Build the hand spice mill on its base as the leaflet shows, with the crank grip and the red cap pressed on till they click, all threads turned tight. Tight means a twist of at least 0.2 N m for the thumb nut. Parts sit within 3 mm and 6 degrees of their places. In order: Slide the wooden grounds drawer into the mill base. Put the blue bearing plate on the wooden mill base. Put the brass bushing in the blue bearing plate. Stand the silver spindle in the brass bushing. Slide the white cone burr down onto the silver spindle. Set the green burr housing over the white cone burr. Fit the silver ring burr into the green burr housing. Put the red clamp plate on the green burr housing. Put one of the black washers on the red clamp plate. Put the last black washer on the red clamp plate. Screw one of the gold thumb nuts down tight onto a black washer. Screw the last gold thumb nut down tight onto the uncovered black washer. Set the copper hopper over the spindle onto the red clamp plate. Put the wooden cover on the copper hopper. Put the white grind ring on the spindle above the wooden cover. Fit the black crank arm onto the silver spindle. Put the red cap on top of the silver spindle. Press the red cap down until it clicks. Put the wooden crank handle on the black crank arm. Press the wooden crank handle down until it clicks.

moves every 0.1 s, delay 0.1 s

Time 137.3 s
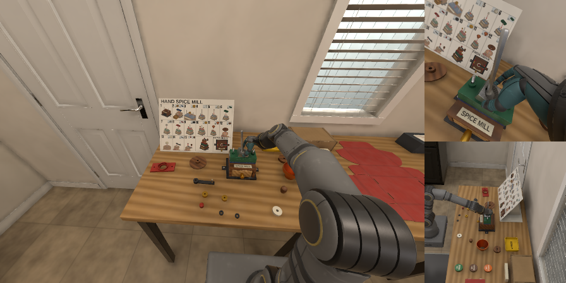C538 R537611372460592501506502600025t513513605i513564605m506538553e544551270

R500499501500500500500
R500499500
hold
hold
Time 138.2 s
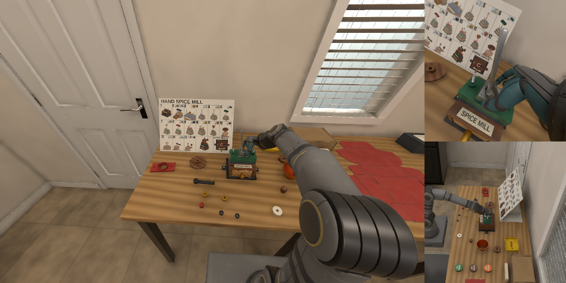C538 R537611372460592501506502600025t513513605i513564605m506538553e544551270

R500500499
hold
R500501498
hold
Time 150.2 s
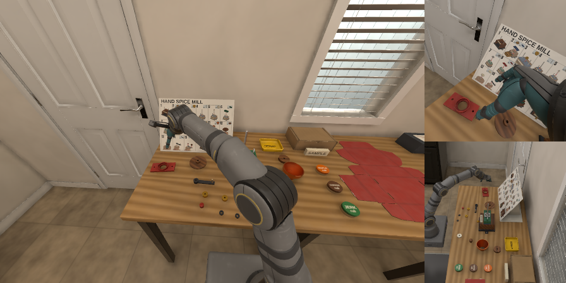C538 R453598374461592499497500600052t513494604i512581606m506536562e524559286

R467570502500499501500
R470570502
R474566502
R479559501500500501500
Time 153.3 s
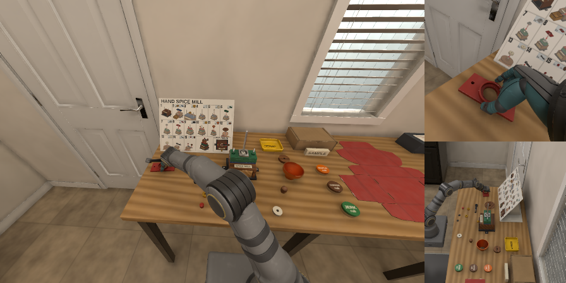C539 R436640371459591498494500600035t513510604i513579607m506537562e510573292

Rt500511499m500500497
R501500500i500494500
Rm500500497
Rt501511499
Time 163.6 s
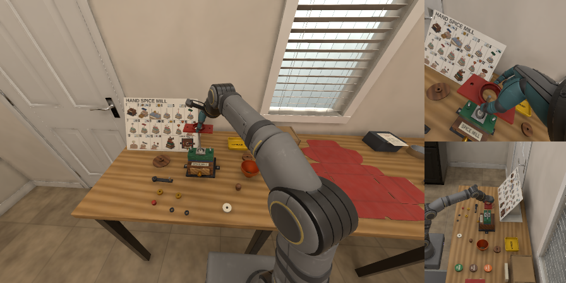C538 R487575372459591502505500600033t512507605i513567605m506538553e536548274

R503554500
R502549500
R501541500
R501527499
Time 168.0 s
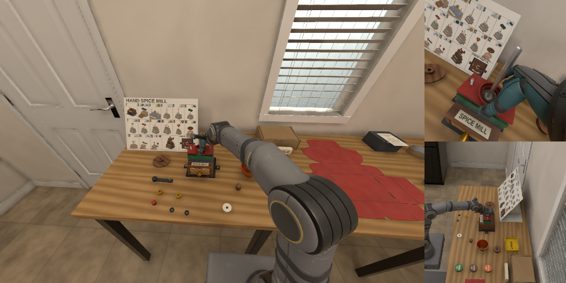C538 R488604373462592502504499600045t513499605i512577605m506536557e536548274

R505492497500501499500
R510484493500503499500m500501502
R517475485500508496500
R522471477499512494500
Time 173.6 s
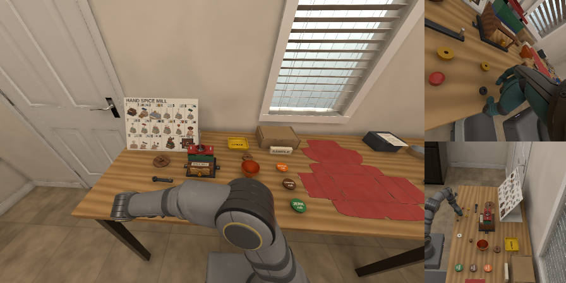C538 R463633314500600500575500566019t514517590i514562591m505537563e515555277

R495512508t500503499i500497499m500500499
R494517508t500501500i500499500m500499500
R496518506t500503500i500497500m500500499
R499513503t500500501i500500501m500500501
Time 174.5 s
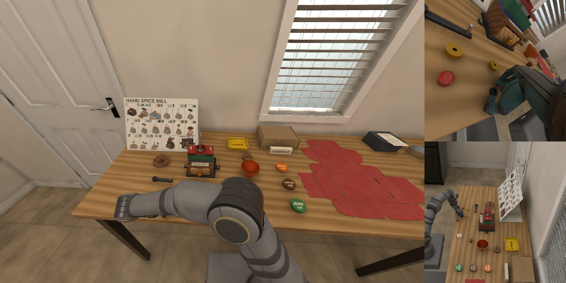C538 R461639316500600500575500566016t514519590i514559591m505537563e512558279

Rt500502500i500498501
Rt500505500i500496501
Rt501504500
Rt501503500i501496500
R500500500t500502500i500496500
Rt500502500i500496501
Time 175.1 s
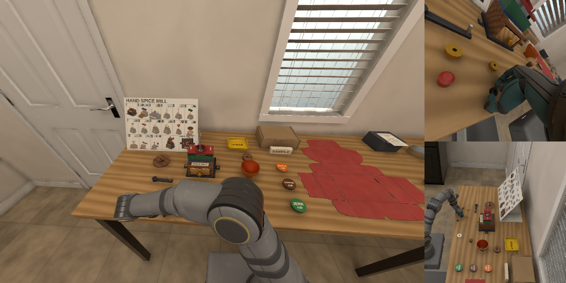C538 R461639316500600500575500566010t514523590i515555591m505537563e512558279

R501500500t500502500i500496501
Rt500503500i500496501
Rt500499500i500499500m500500499
Rt500501499i500498499m500500498
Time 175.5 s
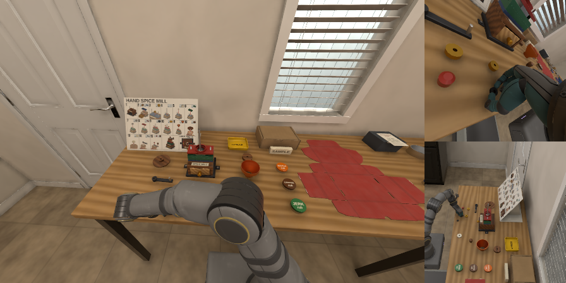C538 R461639316500600500575500566006t514525591i515552592m505537563e512558279

Rt500502498m500500497
Rt501504499i501497499m500500497
Rt501504499m500500497
Rm500500497
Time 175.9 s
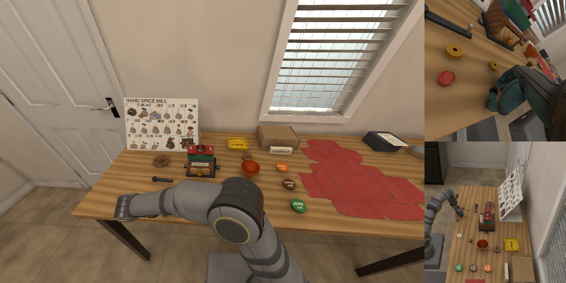C538 R461639316500600500575500566006t514525590i515551591m505537560e512558279

Ri500497499
Rm500500497
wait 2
R501496501
R501492500
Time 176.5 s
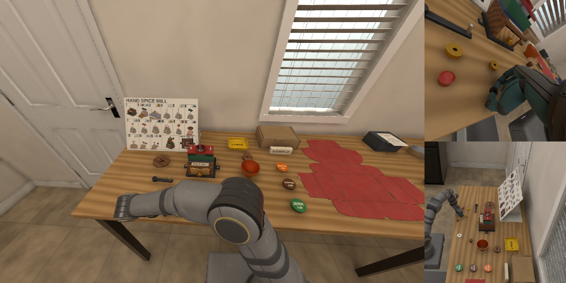C538 R461639316500600500575500566006t515526590i515551591m505537555e512558279

R501488501
R501485501500499500500
R502478504500497500500
R503471508500494500500
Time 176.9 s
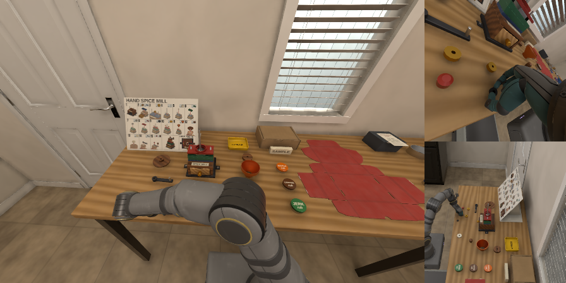C538 R461636316500600500575500566006t515526590i515551591m505537555e513557279

R506462518500490500500
R508455529500487500500
R511453541500484500500
R514454549501483500500
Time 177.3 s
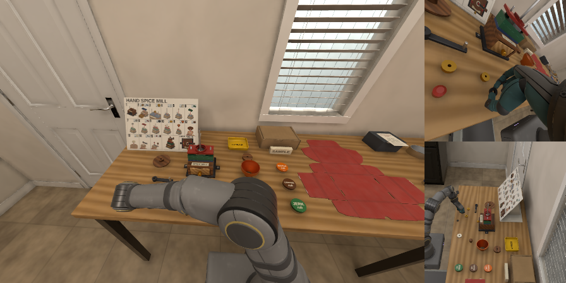C538 R462626320500600500569500572006t515526590i515551591m505537555e517554276

R516457555501483500500
R517460558501483500500
R518463561500483500500
R518465563500482500500
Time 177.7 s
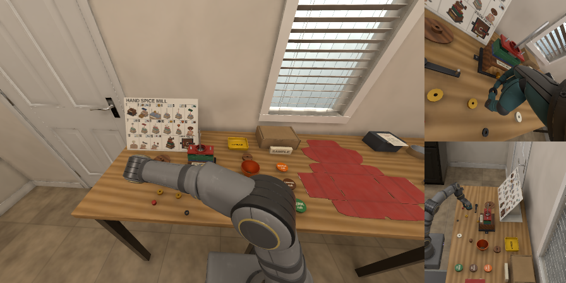C538 R466613336500600500555500583006t515526590i515551591m505537555e522552276

R519469564501482500500
R519473565501482500500
R519478563501483500500
R518483559501484500500
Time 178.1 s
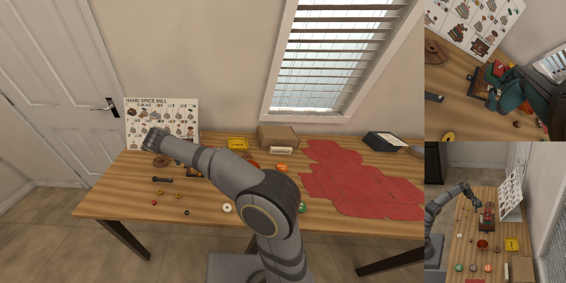C538 R471604354500600499539501592006t515526590i515551591m505537555e525553280

R514492548501487500500
R511500536501490500500
R507503522
R504503512
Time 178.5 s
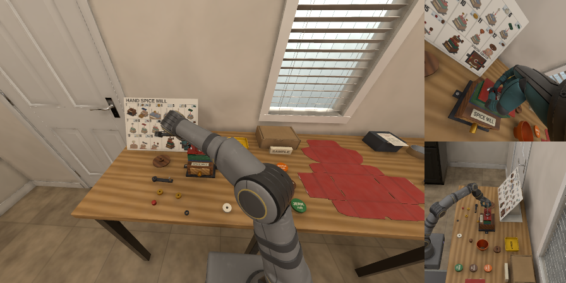C538 R475600370500600500525500597006t515526590i515551591m505537555e525556287

hold
hold
hold
hold
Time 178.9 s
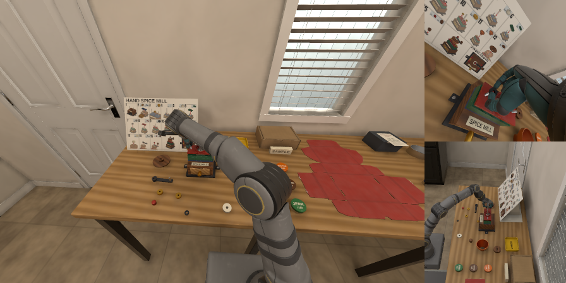C538 R476601373500600500523500597006t515526590i515551591m505537555e525557288

hold
R501500500497500502500
R501500500493500504500
R502501501489500506500
R502502501488500507500
R502503501489500506500
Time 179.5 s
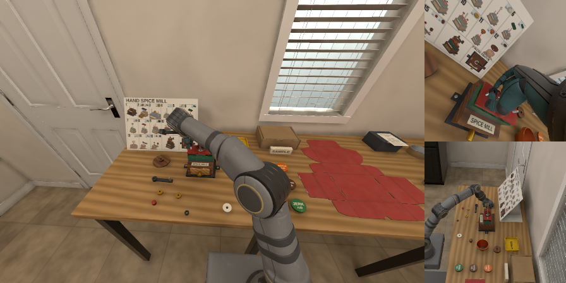C538 R476601373498600495523505597006t515526590i515551591m505537555e526558290

R501503500
R501504500
R501504500498500501500
R501505500
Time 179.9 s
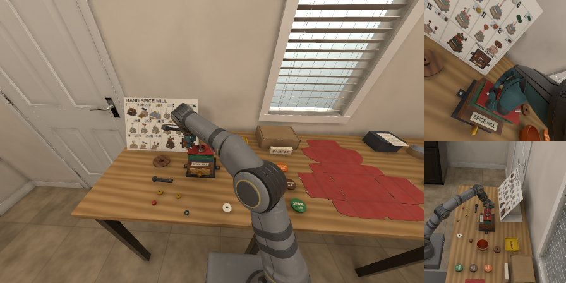C538 R476602373493599486522515596006t515526590i515551591m505537555e526560293

R501506500
R501506500
R501507500
R501507500
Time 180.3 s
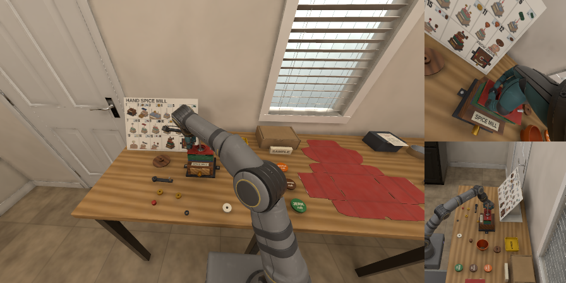C538 R476604373492599485522516596006t515526590i515551591m505537555e526560293

R501507500
R501505500
R501503500
hold
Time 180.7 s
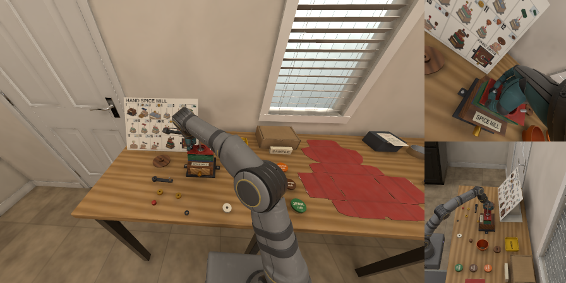C538 R476606373492599485522516596006t515526590i515551591m505537555e526560293

hold
hold
hold
hold
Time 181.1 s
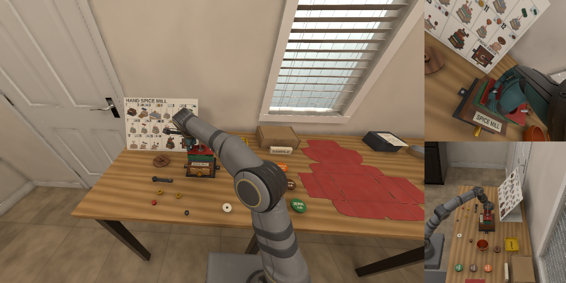C538 R476606373492599485522516596006t515525590i515551591m505537555e526560293

Rm500501499
Rt500501500i500499500m500500499
Rt500499500i500501500m500499500
Rt500498500i500502500m500499501
Rt500498500i500503500
Rt500497500i500503500
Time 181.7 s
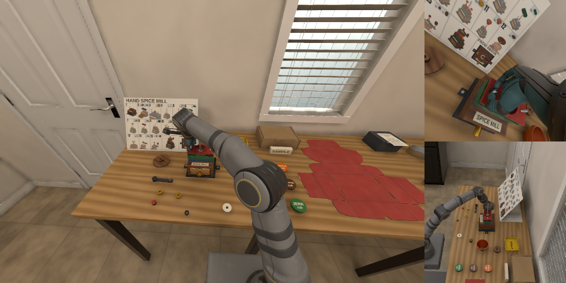C538 R476606373492599485522516596007t515525590i515551591m506536555e526560293

Rt500497500i499505501
Ri499505501
Ri499505501
Ri499504501
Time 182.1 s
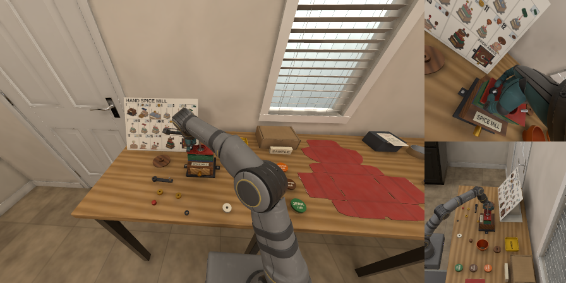C538 R476606373492599485522516596011t515522590i515554590m505536555e526560293

R501499501
R500490499500502500500
R498479497501505499500
R494466492502510499500
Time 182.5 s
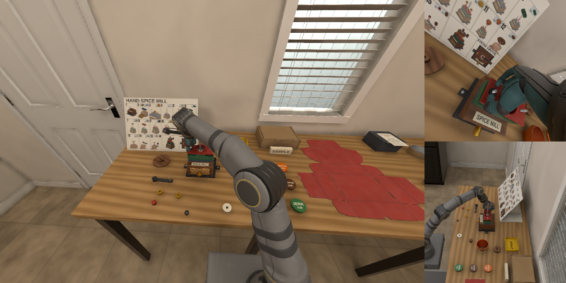C538 R476605373492599485523516596013t515521590i514558591m505536555e526560293

R492458489502514499500m500500503
R491459488502515499500t499500500i500499500m500500505
R492465489502513499500m500500505
R495477492501509499500m500500504
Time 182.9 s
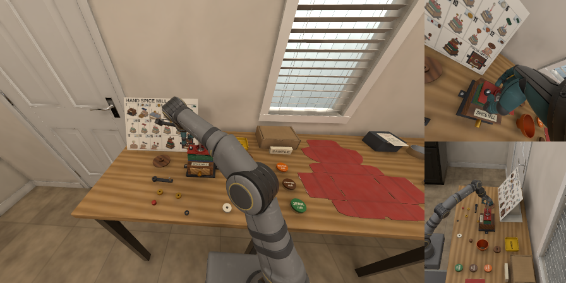C538 R473594370492599488535514593013t514521590i514558591m505536559e522561292

hold
hold
hold
hold
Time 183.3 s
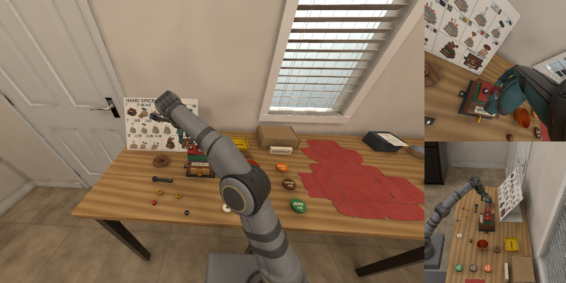C538 R472590368492599490541513590013t514521590i514557591m505536562e519563293

R501499500
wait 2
R501506490501503500500t500497500i500503500
R503513478501507499500t500496500i500504500
R504520462502511498500
R506525450502515498500
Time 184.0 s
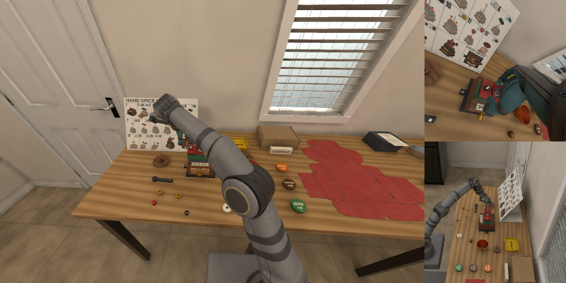C539 R472592365492599491544512589017t514518590i514560591m505536562e520561291

R507528442502517498500
R508530437502518498500
R508531436502518497500
R508531436502519497500
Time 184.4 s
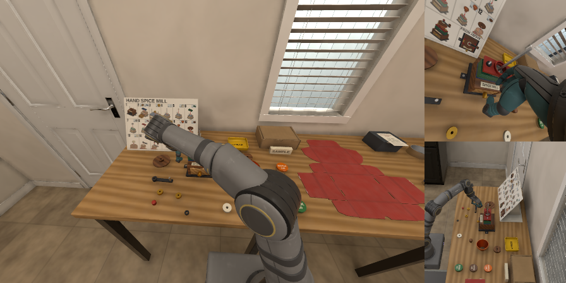C538 R474600348493600495559509580019t514517590i514561591m505536562e524553280

R508533437501519497500
R507534438501519497500
R507538440501519496500
R506542443501519496500
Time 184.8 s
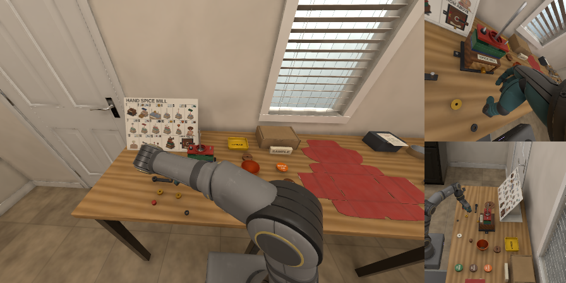C538 R476610329495600498574505567019t514517590i514561591m505536562e527549271

R506546451501518496500
R505548459500517497500e490505507
R504545471500515497500
R503539482500512498500
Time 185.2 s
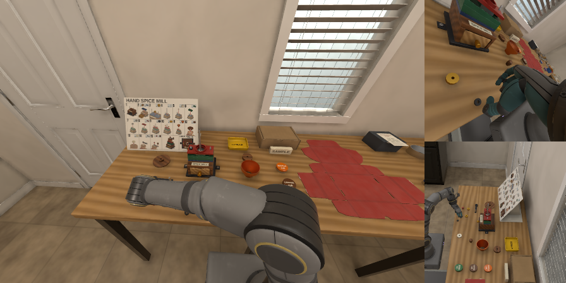C538 R477624314499600500585501553019t514517590i514561591m505536562e525549269

R502527491500508499500
hold
hold
hold
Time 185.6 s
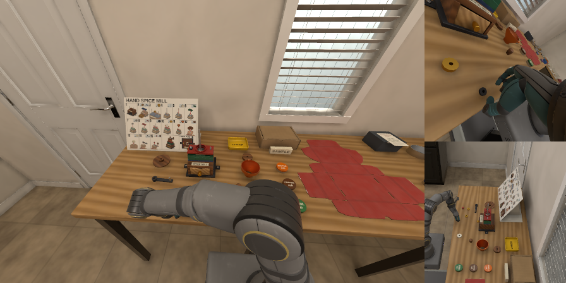C538 R478632311500600500589500545019t514517590i514561591m505536562e522551273

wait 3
R499506505t500502500i500499500
R498513509t500504499i500496499m500500498
R498519510t500501500i500499500m500501500
R498520507t500503499i500497499m500500499
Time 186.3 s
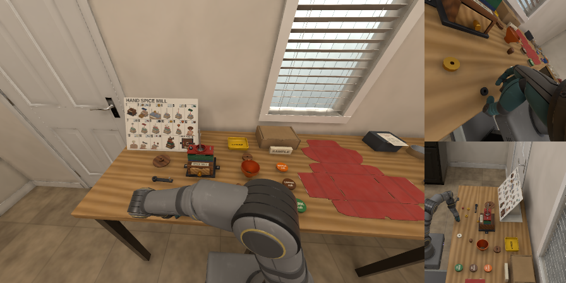C538 R477634312500600500589500545017t514519590i514560591m505536562e521552274

R500514504t500499501i500501501m500500501
hold
R501503501
Rt500499500
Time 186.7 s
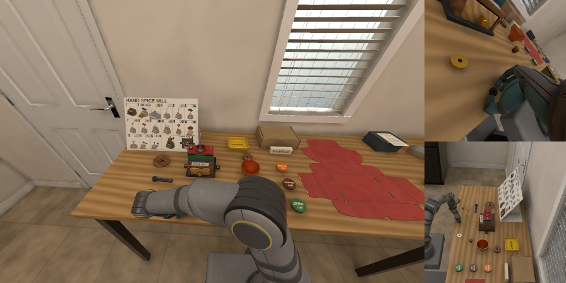C538 R477639313500600500589500545015t514520591i514559591m505536562e519553276

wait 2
Rt500504500i500496501
R500500500
hold
R500500500t501503500i501496501
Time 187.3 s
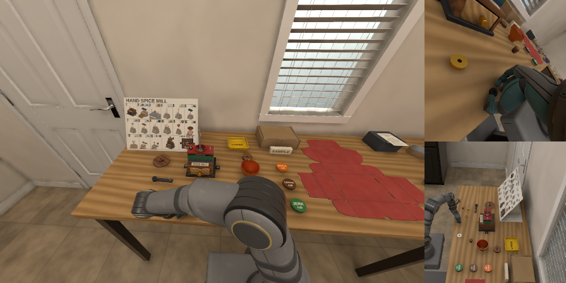C538 R477639314500600500589500545012t514522590i514556591m505536562e519553276

Ri501496500
Rt500502500i500495500
Rt500502500i500496500
Rt500499500i499500500
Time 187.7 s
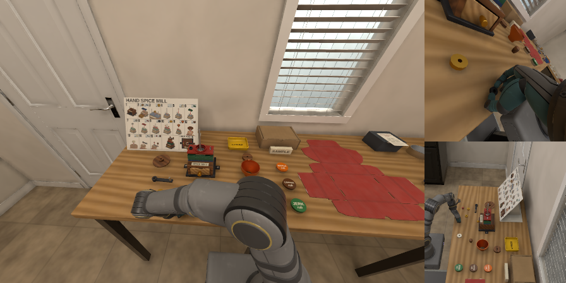C538 R477639314500600500589500545007t515525590i515552591m505536562e519553276

R501501500t500502499i500498499m500500499
Rm500500497
Rt500504499i500497499
Rm500500497
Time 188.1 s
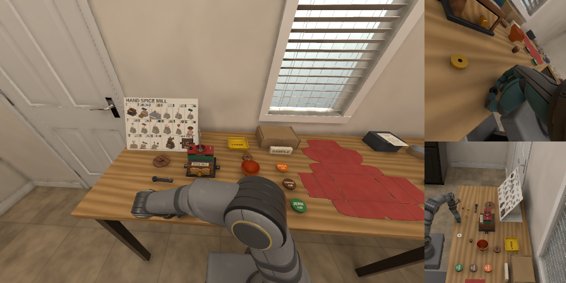C538 R477639313500600500589500545006t515525590i515551591m506536561e519553276

Rm500500497
Ri500496499
Rm500500497
hold
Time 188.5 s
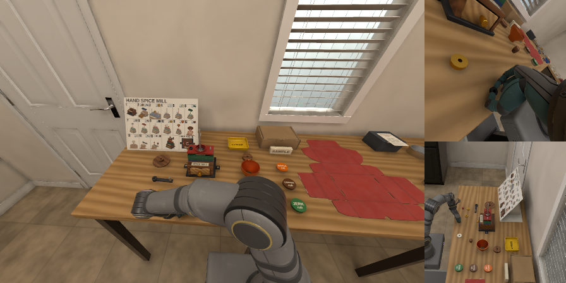C538 R477639313500600500589500545006t515526590i515551591m506536557e519553276

hold
R501496500
R501492500
R501488501
R501484502500499500500
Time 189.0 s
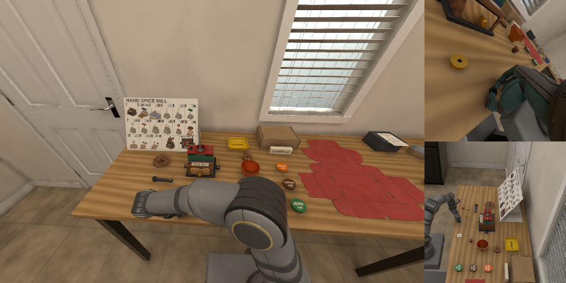C538 R477638313500600500589500545006t515525590i515551591m506536555e519553276

R502477505500495500500
R504468510500491500500
R509460521500485500500
R514454532500481500500
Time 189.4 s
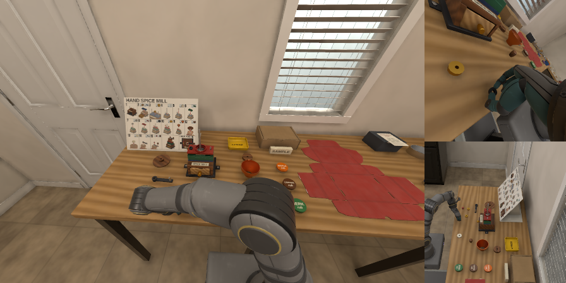C538 R477632314500600500588500548006t514525591i515551591m506536555e521551274

R518453543500478500500
R521454551500477499500
R523457556500476499500
R525460559501476499500
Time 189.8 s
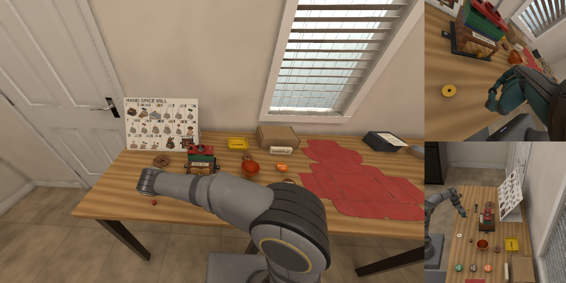C538 R481619325500600500576500565006t514525591i515550591m506536555e528548269

R526464561501475500500
R526466563501475500500
R526470565500475500500
R527473565501476500500
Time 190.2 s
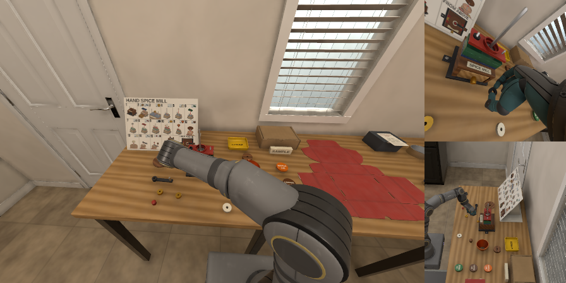C538 R488607343500600500557500582006t514525591i515550591m506536555e532547268

R526479564501477500500
R525484560501478500500
R521493550501481500500
R516501537501485500500
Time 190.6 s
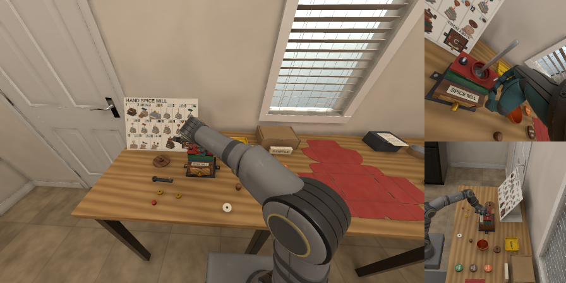C538 R495600362500600500536500593006t514525591i515550591m506536555e534548273

R510504523
hold
hold
hold
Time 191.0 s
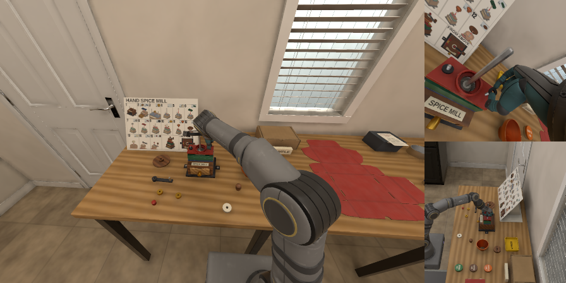C538 R499600372500600500523500597006t514525591i515550591m506536555e534550277

hold
R501500500
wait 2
R501500500498500502500
R502501500495500506500
R502502500493499508500
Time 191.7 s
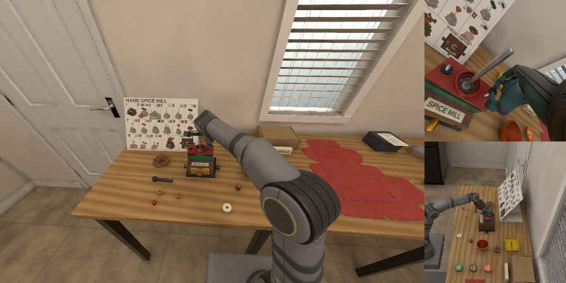C538 R499601372500600500523500597006t514525591i515550591m506536555e535550277

R502503500493499508500
R501504500494499506500
R501505500
R501506500
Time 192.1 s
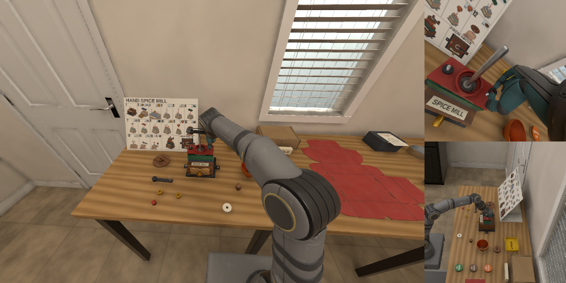C538 R499601372492599493522508597006t514525591i515550591m506536555e535550279

R501507500
R501507500
R501507500
R501507500
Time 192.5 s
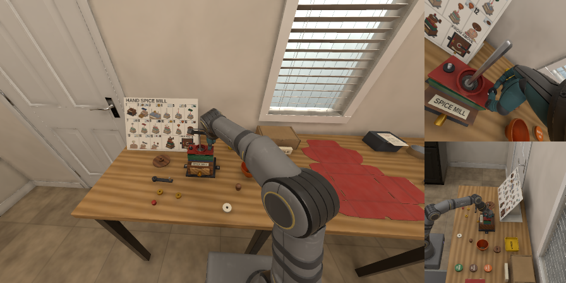C538 R499603372491599492522510597006t514525591i515550591m506536555e536550279

R501508500t501504498i501496499m500501499
R501507500
hold
hold
